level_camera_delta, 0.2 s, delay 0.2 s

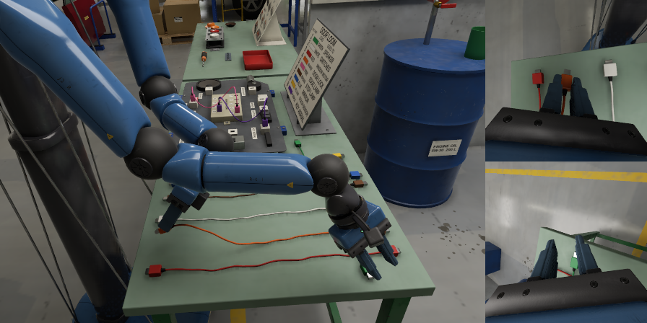R 245 550 436, 51 84 -20, -81 39 -44, 32. L -197 560 580, -56 81 -17, 16 31 94, 18. Base. Camera 634, -2 56 83, 100 4 0

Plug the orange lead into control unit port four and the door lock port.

R509513539481471489500 L517494516468526474482 B500500500
